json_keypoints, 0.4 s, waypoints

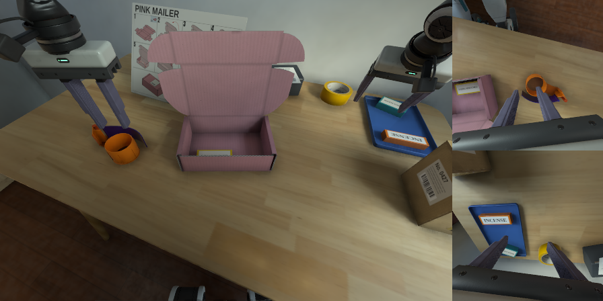R 590 -434 112, 38 -28 -88, 53 85 -4, 99. L 476 265 137, 0 0 -100, 0 100 0, 44. Base. Head 0 50. Camera 147 0 424, 64 0 -77, 0 -100 0
{"right": {"points": [544.9, -400.5, 218.2, 558.4, -484.4, 114.6, 621.7, -383.5, 109.8]}, "left": {"points": [475.8, 265.0, 256.5, 475.9, 297.1, 136.5, 476.0, 232.8, 136.5]}, "base": [0.0, 0.0, 0.000], "head": [0.001, 0.872]}

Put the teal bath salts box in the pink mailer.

{"right": {"points": [620.5, -507.7, 200.6, 627.9, -597.4, 101.4, 709.7, -510.7, 100.8]}, "left": {"points": [475.9, 265.0, 256.4, 476.0, 297.0, 136.4, 476.1, 232.8, 136.4]}}
